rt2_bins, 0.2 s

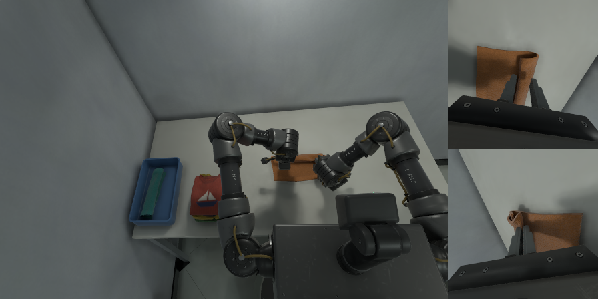R 547 -66 27, 78 7 -63, -63 0 -78, 3. L 537 100 64, 40 -3 -92, 92 0 40, 28. Base. Camera -62 203 1074, 55 14 -83, 5 -99 -14

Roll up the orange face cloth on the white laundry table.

0 128 128 128 128 128 128 255 135 128 130 129 153 130 189 128 128 128
